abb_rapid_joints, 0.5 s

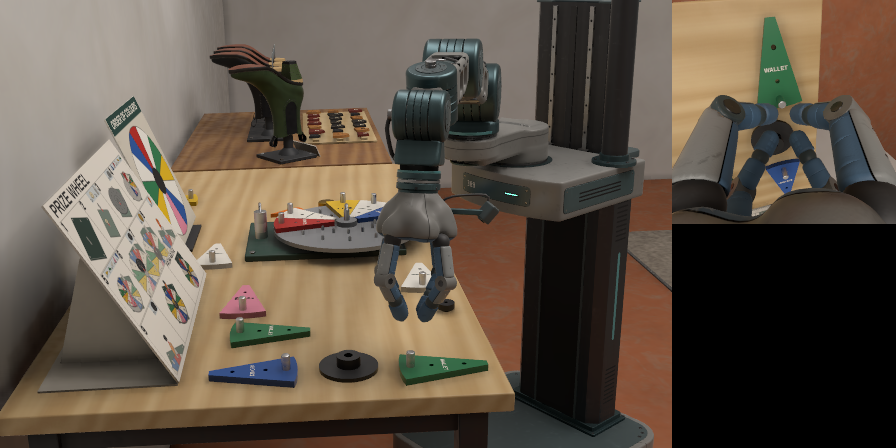R joints -8 -29 65 37 1 65 31, 703 380 95, 18 12 -98, 98 7 19, 25, tips 0 -22 157, 22 0 157, 0 22 157, -22 0 157. Torso joints 588. Base. Camera 1421 1169 552, -57 -76 -30, -79 61 -3
MoveAbsJ [-8.5,-28.6,65.0,37.5,1.4,65.1,31.1], vmax, fine, tool0;
g_MoveTo 25.0;
Set_thumb [0.0,-22.0,157.4];
Set_index [22.1,0.0,157.0];
Set_middle [0.0,22.0,157.4];
Set_ring [-21.9,0.0,157.4];
Set_torso [587.6];
Set_base [0.0,0.0,0.0];

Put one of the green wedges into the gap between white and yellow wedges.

MoveAbsJ [-8.9,-28.3,67.5,36.9,2.5,61.6,24.7], vmax, fine, tool0;
Set_thumb [0.0,-22.1,157.3];
Set_index [21.8,0.0,157.0];
Set_middle [0.0,21.5,157.3];
